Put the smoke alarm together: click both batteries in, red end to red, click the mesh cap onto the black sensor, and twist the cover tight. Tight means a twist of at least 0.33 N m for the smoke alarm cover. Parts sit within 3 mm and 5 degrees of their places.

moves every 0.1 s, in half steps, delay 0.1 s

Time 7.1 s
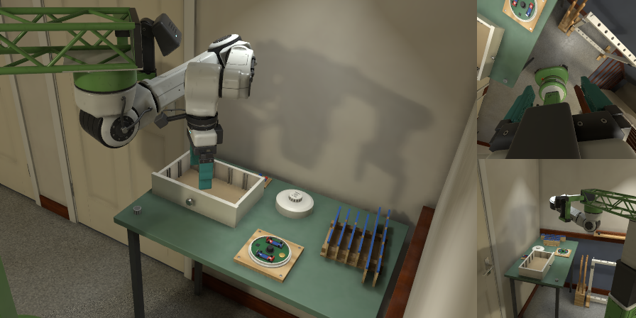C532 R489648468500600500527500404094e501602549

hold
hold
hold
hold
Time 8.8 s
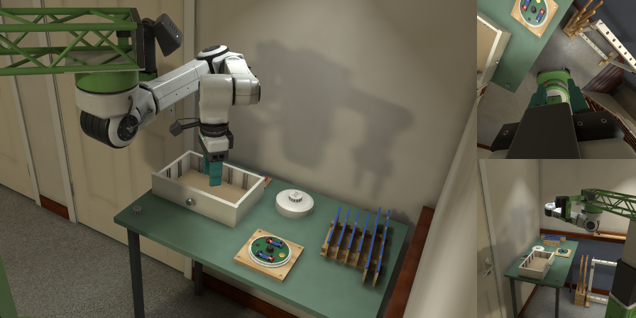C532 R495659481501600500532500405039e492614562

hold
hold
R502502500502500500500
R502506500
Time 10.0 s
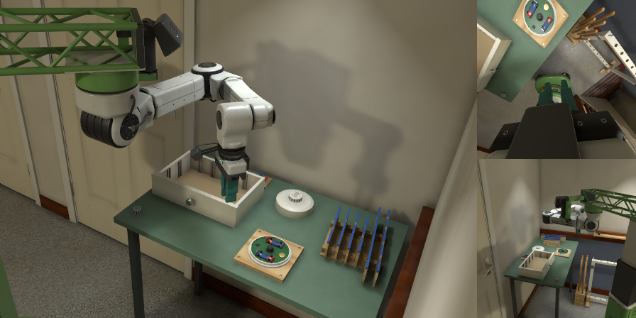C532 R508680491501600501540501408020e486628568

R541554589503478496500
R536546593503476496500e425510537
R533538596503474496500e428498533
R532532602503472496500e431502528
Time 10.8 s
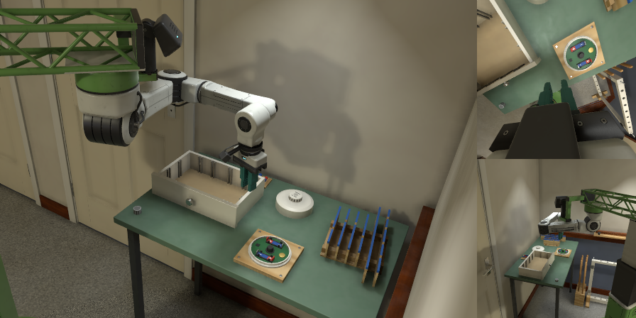C532 R522698532504600504572500430020e457641581

R522522607505472497500e465502507
R521520609504474499500e471502506
R519522608502476498500e473518502
R520522606502476498500
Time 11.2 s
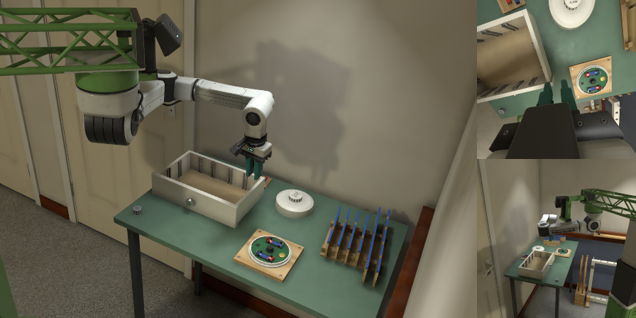C532 R527703555504600508584501446020e449642583

R518524606505478497500
R516524606504482499500
R516528606502486498500
R516530606502490498500e509506497
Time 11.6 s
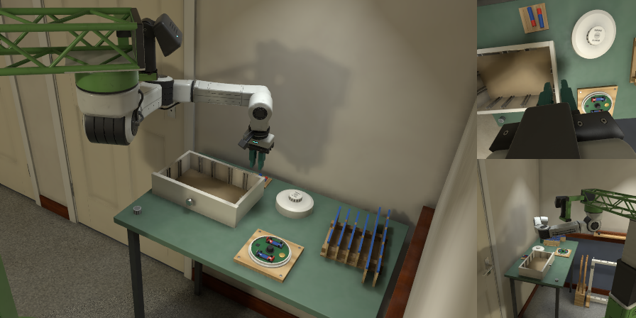C532 R530708578504599510591501459020e446645583

R514534603502494498500e515506496
R514540601e523512494
R513550595e530520491
R512558591e538522488
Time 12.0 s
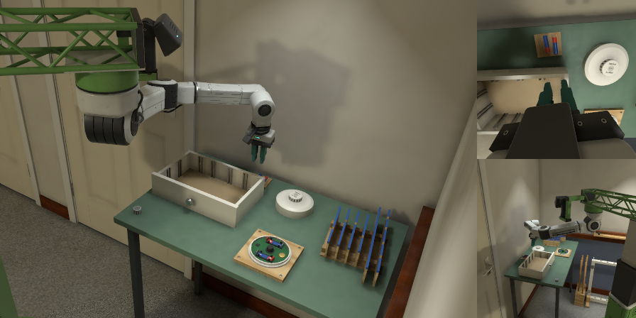C532 R533717601504599510593501463020e449648582

R512566581
R510574566
R509572544
R506560527
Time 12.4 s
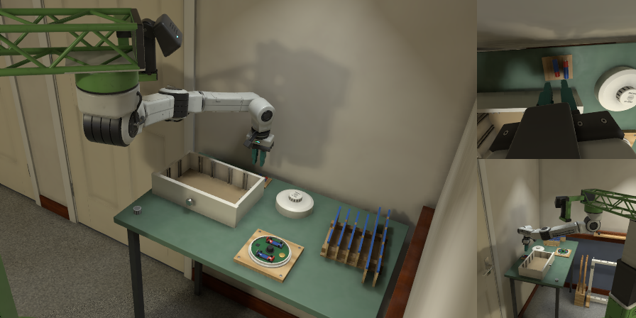C532 R535731617504599510593500463020e458654578

R504540513
R503522505
R504508501
R502502500500498500500
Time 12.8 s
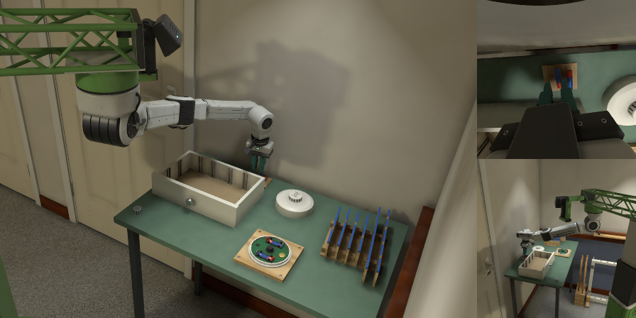C532 R536739620504599511593500463020e464658575

hold
hold
hold
R502502500
R504508501
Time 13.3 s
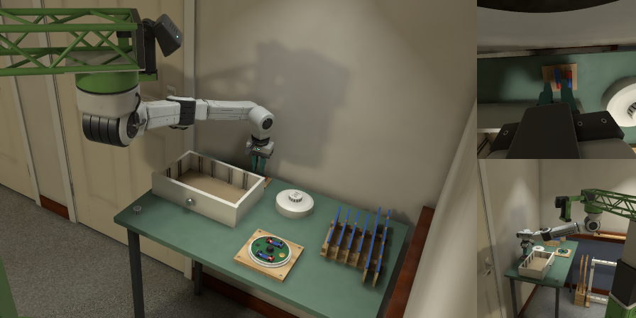C532 R536739620504599511593500463020e464658574

R504520501
R502532500
R500536500
R500534500
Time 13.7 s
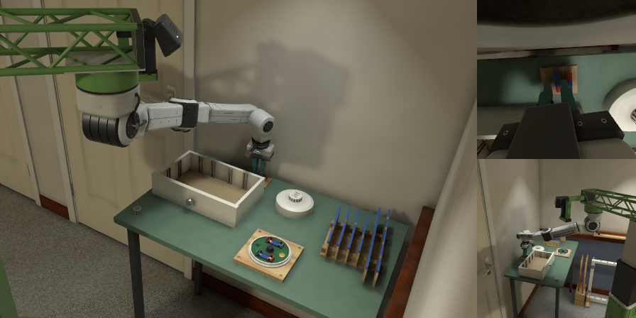C532 R536743620504599511593500463020e467660572

R502524500500500498500
R500514500500500498480
R502504498
hold
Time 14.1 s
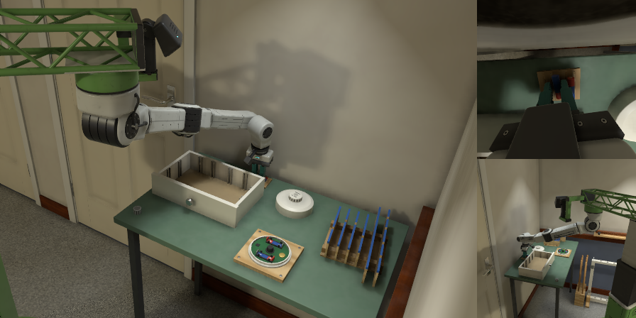C532 R537749620504599511593500463020e469663570

hold
hold
hold
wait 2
R500492500
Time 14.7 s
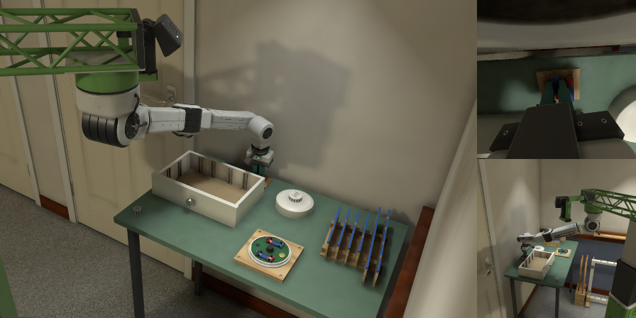C532 R537749620505599511593500463012e470663570

R500482500
R500458500
R499432496500502500500e471464528
R501412482500510500500
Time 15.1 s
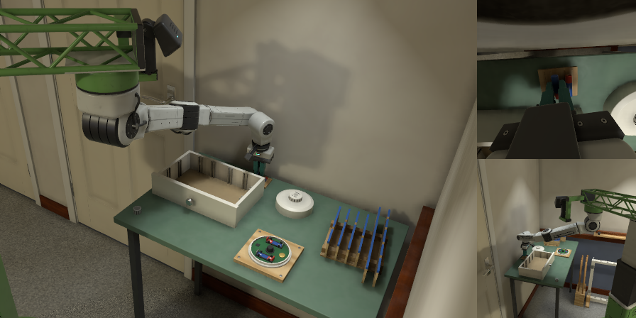C532 R537743620505599511593500463012e467661572

R502406462500518502500
R507420432498534502500
R509440406498548502500
R510468388500556500500e468488513
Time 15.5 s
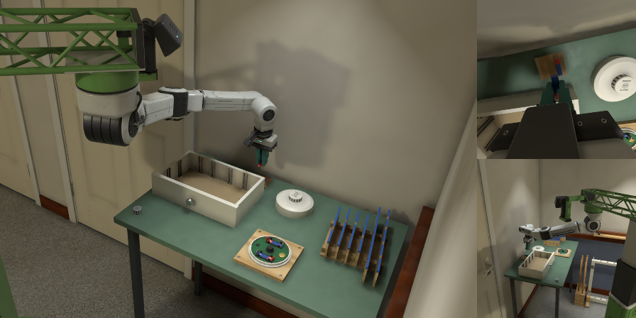C532 R538725609506599510584500446012e458653578

R510486382500558500500e479494507
R513498381498560500500e494504501
R513502379498560502500e502504498
R511502378498560502500
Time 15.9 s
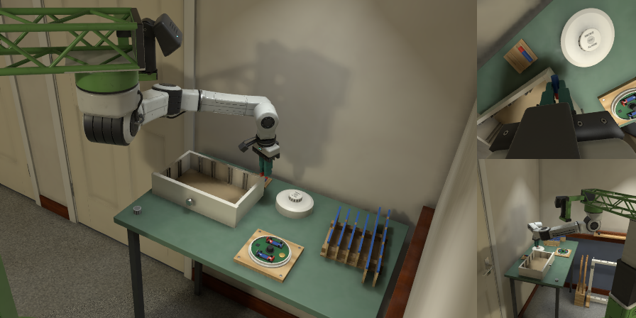C532 R540722585510599507555500416012e453651580

R513498381500560500500
R510500382500558500500e521504493
R511500380500558500500e532500491
R511504380498560500500e538502488
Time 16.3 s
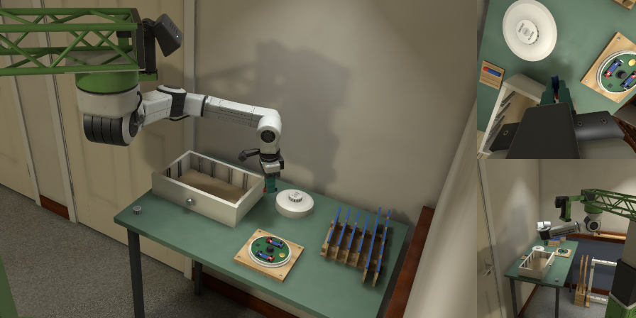C532 R543723559511599502514501401012e456652579

R510512382498560502500e545508483
R510532384500558500500e550520476
R510552388500554500500e551530470
R508564408500544500500e543536468
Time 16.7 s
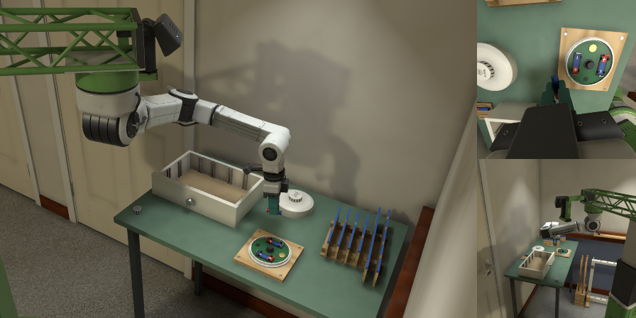C532 R545728534511599497471501404012e465654575

R506564434500532500500e533534471
R502546464500518500500e517524482
R500526486500508500500e505512493
hold
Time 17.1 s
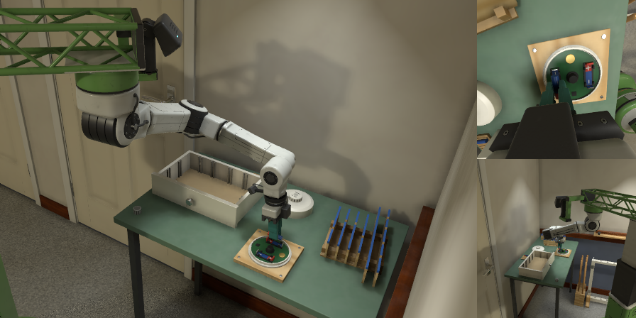C532 R546739522510599495452501412012e473661569

R500502500
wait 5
R500498500
hold
hold
hold
R500500500
R502504500498500500500
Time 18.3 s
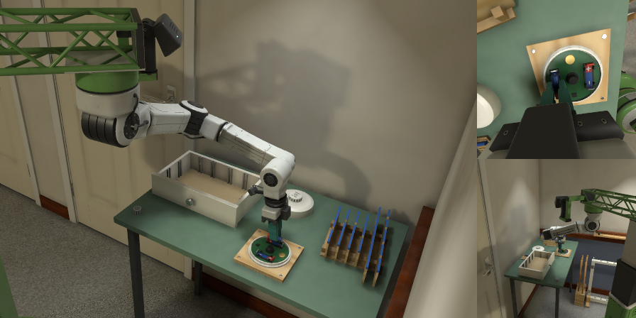C532 R546740522510599495451500413012e473661569

R504508501
R502510500
R500510500
R500508500
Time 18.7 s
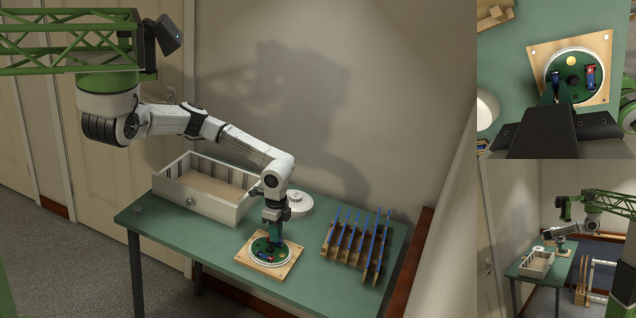C532 R546741522510599494451500413012e473663569

R500508500
R500510500
R498510500
R500512500
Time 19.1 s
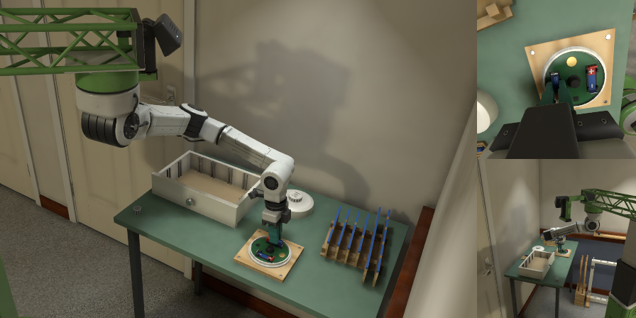C532 R547743522510599494451500413012e473664568

R500514500
R500518500
hold
R500512500
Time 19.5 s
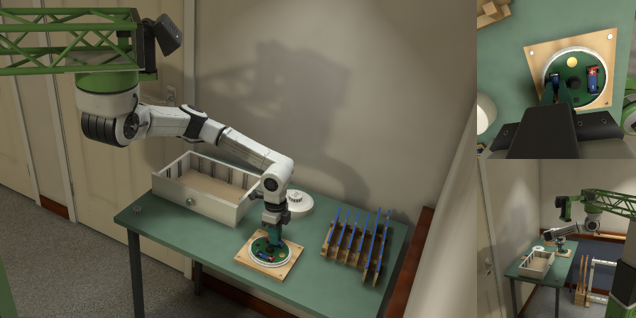C532 R546744522510599494451500413012e473664568

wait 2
R500506502
R500502502500500500510
R500500500500500500508
hold
R500500500
hold
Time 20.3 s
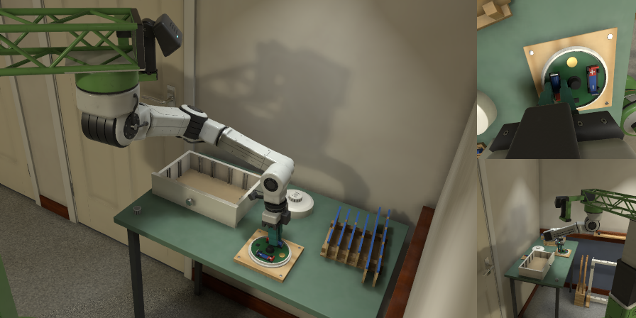C532 R547744522510599494451500413022e473665568

hold
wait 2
R500494500
R500484502
R499464504502498500500
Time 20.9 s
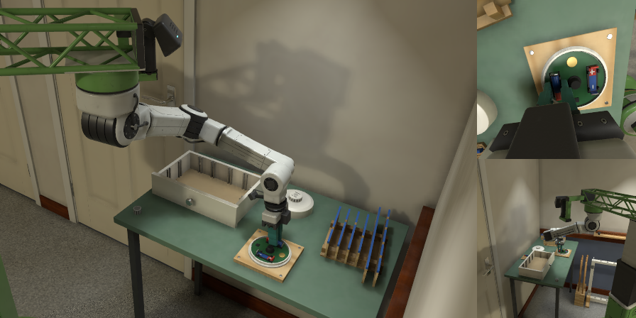C532 R547744522510599494451500413020e473664568

R498444510502494500500e498466516
R497430530500484500500e486458524
R497426556500472500500
R497444581500460500500
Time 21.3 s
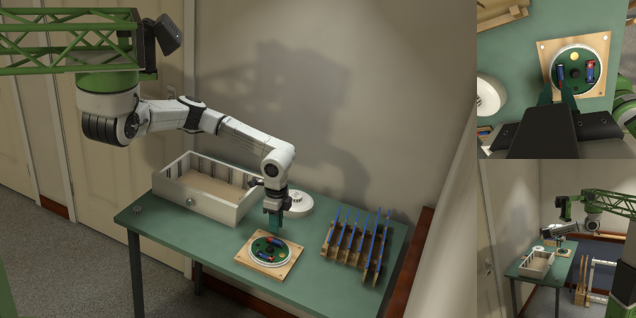C532 R546731527511599496459500409020e472658571

R497464597500452500500
R495484607500446500500e458490520
R495494611500446500500e463492516
R495498611500446500500e466496513
